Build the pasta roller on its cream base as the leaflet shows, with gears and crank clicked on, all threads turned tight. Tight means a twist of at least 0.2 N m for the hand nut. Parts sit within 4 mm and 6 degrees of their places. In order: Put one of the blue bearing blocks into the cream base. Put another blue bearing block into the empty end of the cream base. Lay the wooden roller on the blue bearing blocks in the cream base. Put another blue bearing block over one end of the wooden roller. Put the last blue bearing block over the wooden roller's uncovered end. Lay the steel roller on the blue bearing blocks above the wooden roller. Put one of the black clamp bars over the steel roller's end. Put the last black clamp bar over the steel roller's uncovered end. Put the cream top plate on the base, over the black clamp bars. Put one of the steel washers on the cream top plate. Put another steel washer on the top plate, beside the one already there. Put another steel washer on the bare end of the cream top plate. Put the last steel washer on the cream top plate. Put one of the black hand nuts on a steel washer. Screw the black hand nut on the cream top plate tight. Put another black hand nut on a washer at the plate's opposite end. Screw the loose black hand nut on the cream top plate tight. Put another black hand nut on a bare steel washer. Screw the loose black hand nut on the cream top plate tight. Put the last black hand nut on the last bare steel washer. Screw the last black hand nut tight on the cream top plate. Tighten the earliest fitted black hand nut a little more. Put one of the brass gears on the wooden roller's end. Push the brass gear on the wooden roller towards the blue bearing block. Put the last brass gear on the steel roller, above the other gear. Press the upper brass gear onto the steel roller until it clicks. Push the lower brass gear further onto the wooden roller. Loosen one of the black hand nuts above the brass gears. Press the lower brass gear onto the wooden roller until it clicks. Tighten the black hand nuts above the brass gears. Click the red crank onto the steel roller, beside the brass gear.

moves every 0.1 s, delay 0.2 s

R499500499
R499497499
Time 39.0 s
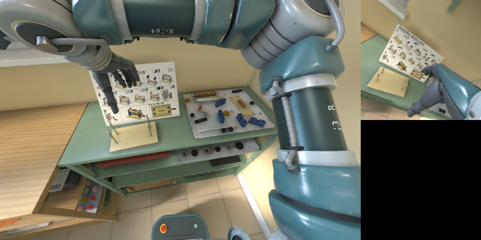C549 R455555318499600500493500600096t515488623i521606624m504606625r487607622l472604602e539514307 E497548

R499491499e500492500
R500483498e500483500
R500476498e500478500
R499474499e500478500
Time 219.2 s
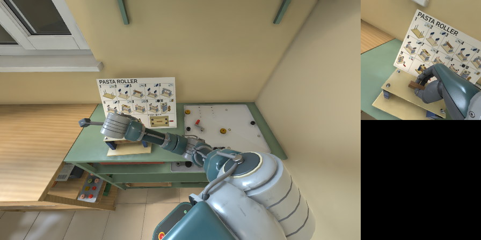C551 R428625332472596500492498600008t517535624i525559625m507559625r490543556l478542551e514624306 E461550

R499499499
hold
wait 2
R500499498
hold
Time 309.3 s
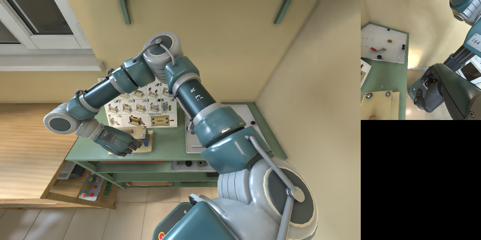C551 R449612305510597523592500460009t518530607i518564608m506544574r490540566l478539560e490538328 E461550

R495505485496500503500e498515502
R494506481495501504500e500517503
R494506478494501504500e499523503
R493506476493501505500e500525503
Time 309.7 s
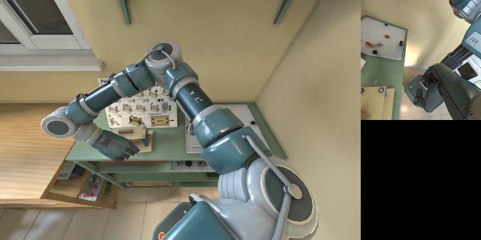C551 R447614300507598518592501460009t518530607i518564608m506544574r490540566l478539560e489542329 E461550

R492505473492502506500e500526502
R492504471491503506500e501529503
R492502471490504506500e504535502
R491501471489506507500e505536501
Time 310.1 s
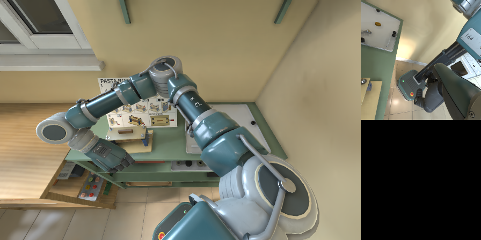C551 R444615289500600507590503457009t518530607i518564608m506544574r490540566l478539560e489552330 E461550

R491500471488507508500e506538499
R491497473488509508500e507541497
R492494475487511507500e510542496
R493492478486512507500e513544494
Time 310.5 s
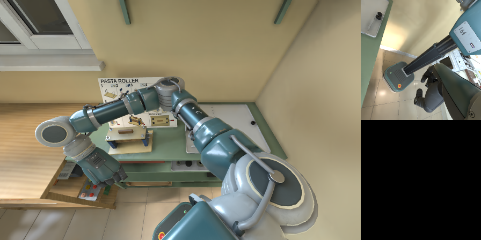C551 R440616277489599490585504448009t518530607i518564608m506544574r490540566l478539560e491568331 E461550

R493491483486514507500e515544492
R493490488485516506500e517545489
R494490493485518505500e520545486
R496491499485521504500e523544484
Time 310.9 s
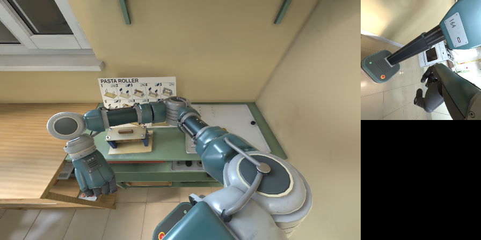C551 R437612268476593473573499432009t518530607i518564608m506544574r490540566l478539560e496586328 E461550

R498492506485523503500e526544481
R500494512484524502500e528543478
R503497518485525500500e530540476
R507501523485526498500e533537473
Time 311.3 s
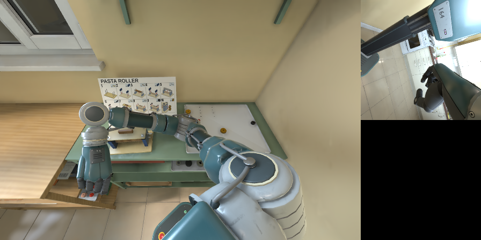C551 R435607270461584462548484414009t518530607i518564608m506544574r490540566l478539560e506605322 E461550

R512505527485527497500e535534471
R516509531486528495500e537531469
R521513534487529493500e538527467
R527517535487530492500e540523466
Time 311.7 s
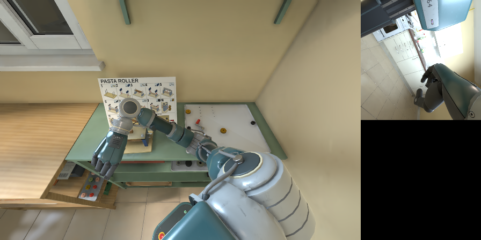C551 R438608282449577461511461409009t518530607i518564608m506544574r490540566l478539560e520621310 E461550

R533520535487530491500e541519465
R538522535488529489500e541514464
R543523533489529488500e540509464
R548524531491529487500e541505464
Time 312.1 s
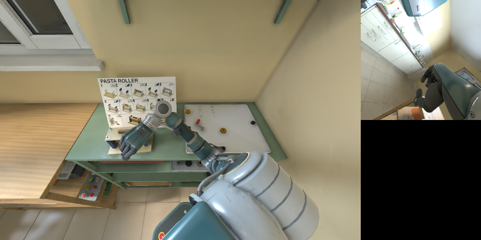C551 R451616298444577469467445423009t518530607i518564608m506544574r490540566l478539560e537632296 E461550

R553524528491528487500e540501465
R556522525492527486500e539497466
R558520521493526486500e538494468
R559517518495524486500e536491469
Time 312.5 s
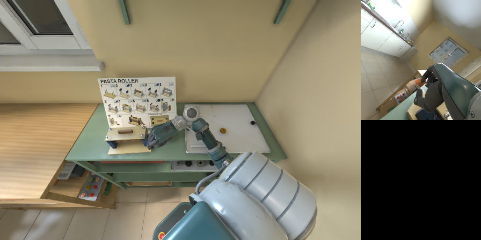C551 R473628313449583480429446455009t518530607i518564608m506544574r490540566l478539560e554634280 E461550

R559514515496523486500
R558510512496522486500
R557506509497521486500
R555503506498519487500e528482477
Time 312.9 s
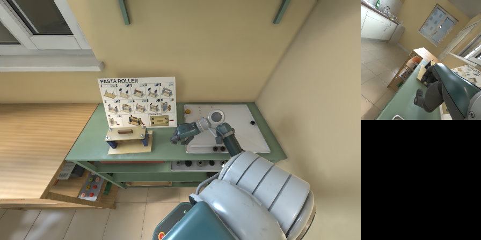C551 R500635321461592489409460489009t518530607i518564608m506544574r490540566l478539560e570631266 E461550

R551500505499517487500e527481479
R547497504499516488500e523481482
R543496503500515489500e520482484
R539495501500513490500e518483485
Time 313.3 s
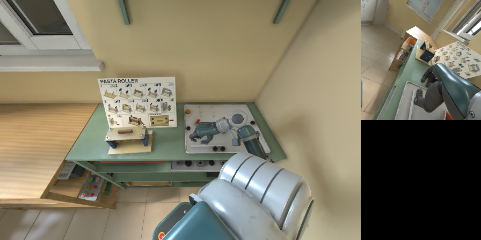C551 R524636325477597495404478516009t518530607i518564608m506544574r490540566l478539560e582624256 E461550

R534493500500511491500e515484488
R529492501501509492500e513485490
R525493501501508492500e511487492
R520494500500506494500e509489494
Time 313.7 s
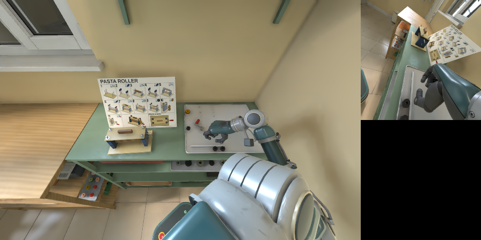C551 R541634326490600498407492535009t518530607i518564608m506544574r490540566l478539560e589616249 E461550

R515495499500505495500e507491495
R510496500501504496500e505494496
R506497500
hold
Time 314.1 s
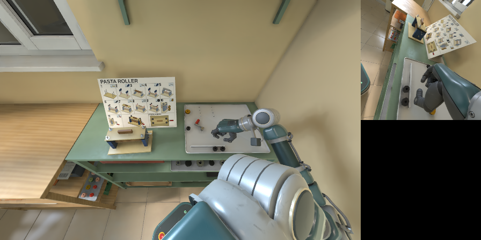C551 R550631326499600499410499543009t518530607i518564608m506544574r490540566l478539560e593611246 E461550

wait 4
R498500500
hold
R498500500
hold
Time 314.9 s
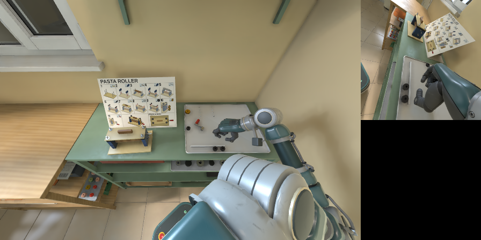C551 R551631326500600500410500544009t518530607i518564608m506544574r490540566l478539560e594610245 E461550

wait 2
Rt500499502i499502503
Rt501491510i498512512
Rt500476517i497528516
Rt499468515i499535511
Rt498469506i500524504
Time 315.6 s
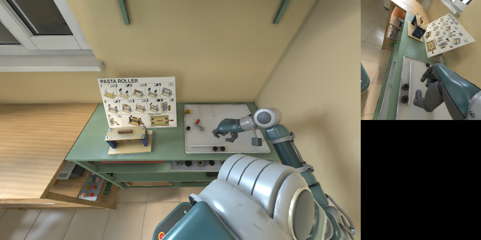C551 R551631326500600500410500543018t518525613i516572617m506544574r490540566l478539560e594611246 E461550

Rt498482500i501513499
Rt498491498
hold
R499500500t499502500i500499500
R499506500t500508501i500493501
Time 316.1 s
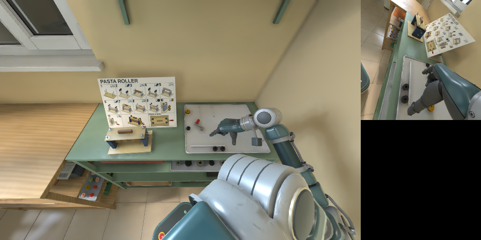C551 R551631326500600500410500544069t516490624i515605624m506544574r490540566l478539560e594611246 E461550

R498514499t500512501i500488501
R498521499500501500500t500514501i500490500
R499526499t500512500
R499524499t500511500i500493499
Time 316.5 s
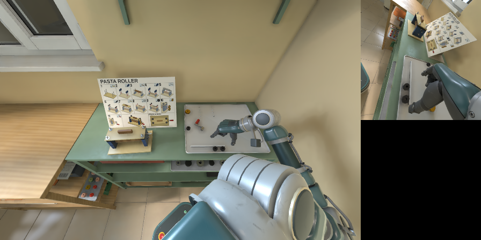C551 R551634326500600500410500543058t515496624i515596627m506544574r490540566l478539560e593611245 E461550

R499519499t500511500i500489500
R498511499t500511500i500488500
R499504500t500510500i500488500
R499500500t500508500i500490500
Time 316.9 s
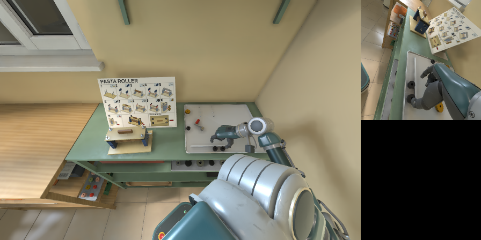C551 R551644326500600500410500544038t515511625i515585625m506544574r490540566l478539560e590614241 E461550

Rt500501500i500495500
Rt500503500i500497500
Rt500503499i500496499
Rt500501500i500499500
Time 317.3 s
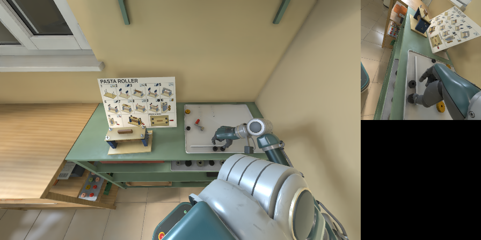C551 R551645326500600500410500544022t515520625i515572626m506544574r490540566l478539560e590614241 E461550

Rt500501500
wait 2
R492505497
R485511494t500503500i500497500
R488516495500499500500t500506500i500495500
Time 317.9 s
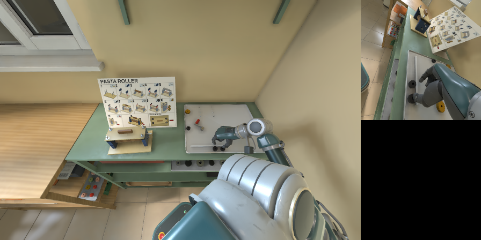C551 R551645326500600500410500544019t515523625i516571626m506544574r490540566l478539560e590614241 E461550

R495518498i500494500
R499513499t500505500i500494500
Rt500505500i500494500
Rt500504499i500496499
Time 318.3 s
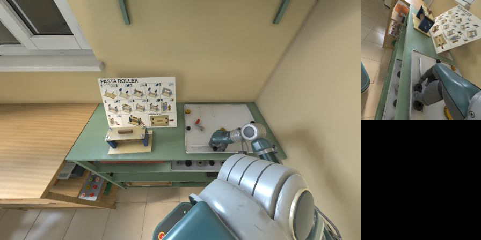C551 R547652324500600500410500544012t515528625i516566626m506544574r490540566l478539560e588616239 E461550

R499500500t501509497i501491497m500500498r500501498l501501498
Rt501514495i502486495m500500497r500500497
Rm500500497r500500497l501501497
Rt501515496i502486496m500500497r500500497
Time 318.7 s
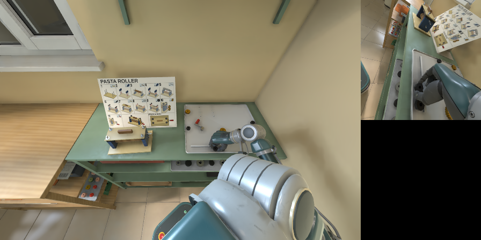C551 R547652324500600500410500544010t515529624i515564625m506544573r490540565l479539559e588616238 E461550

Rm500500497r500500497l500500498
R499497500m500500497r500500497l500500498
R497487500
R492476500500497500500m500500497r500501497l500501498
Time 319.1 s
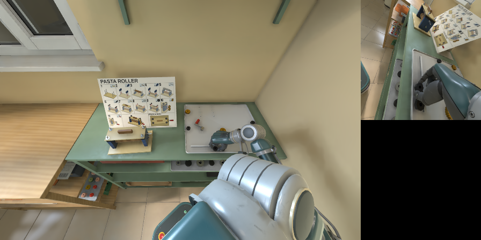C551 R547652324500600500410500544009t515530624i515564626m507544569r490540561l479540556e587616239 E461550

R477469502500489500500
R461467504500482500500m500500497r500501498l500501498
R451467505499478499500
R448468505499476499500m500500497r500501498l500501498
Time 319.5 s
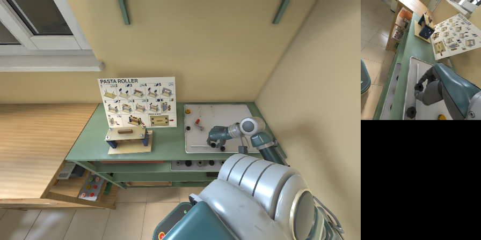C551 R540642325500600500406500534009t515530624i515564626m507544566r490541558l478541553e590614244 E461550

R447468505500476500500
R447468505500476501500
R446470505500477501500m500501499r499502499
R447474506500479500500
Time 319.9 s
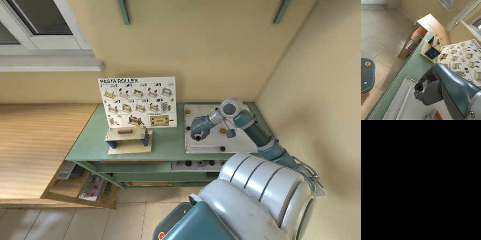C551 R518627327500600500400500499009t515530624i515564626m507544563r490542556l478542551e593610272 E461550

R451480505500483500500e478473562
R455487505500488501500e473484548
R455491505500491501500e463502538
R450495505500493501500e450517532
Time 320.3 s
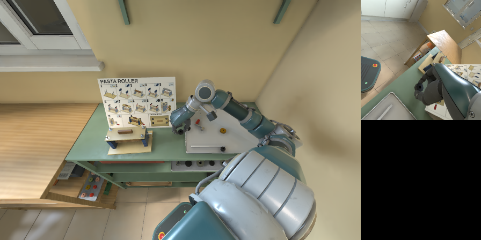C551 R496618329502600500405501470009t515530624i515564626m507545562r490543556l478542551e587598303 E461550

R443498505500494502500e441521527
R440501506500494501500e438518523
R439502506500495501500
R441502505501495501500
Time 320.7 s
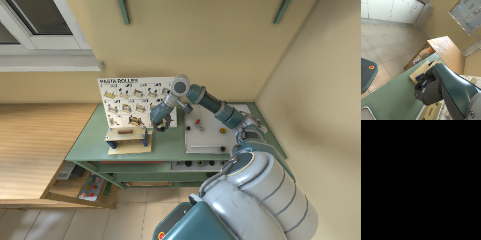C551 R474616331501600499408500460009t515530624i515564626m507545562r490543556l478542551e566602318 E461550

R447503504501496501500
R463508503501497501500
R480513501
R493509500
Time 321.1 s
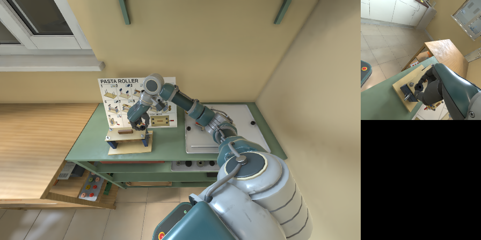C551 R450618333501600499412500453009t515530624i515564626m507545562r490543556l478542551e541606324 E461550

R498503499
hold
hold
R500500499
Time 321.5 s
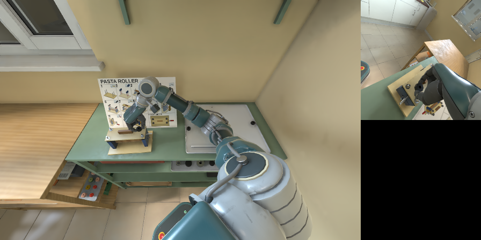C551 R447621334500600500412500453009t515530624i515564626m507545562r490543556l478542551e536607324 E461550

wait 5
R500499498
R501499498
R501499498
hold
hold
